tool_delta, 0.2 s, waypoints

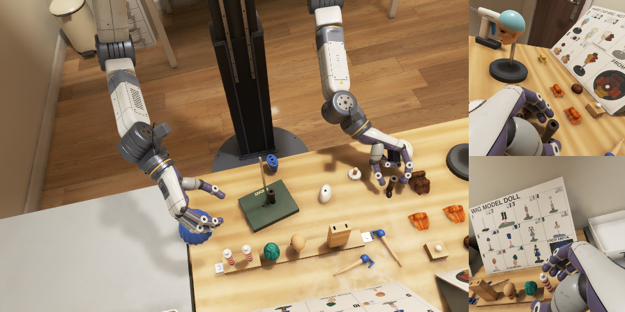R -142 688 332, 81 58 -8, -9 0 -100, 45, tips 15 17 124, 21 77 126, 4 77 125, -12 78 122, -27 80 109. L 270 817 439, 4 58 -82, -100 1 -5, 34, tips 15 -22 124, 23 -72 125, 6 -71 125, -10 -40 66, -21 -39 60. Base. Camera 861, -13 82 55, 99 15 0

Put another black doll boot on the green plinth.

R500500500500500500501t501500500i500500500m500500500r500500500l500500500 L499500499500500500491t500495500i500505500m500504500r499500500l500499500
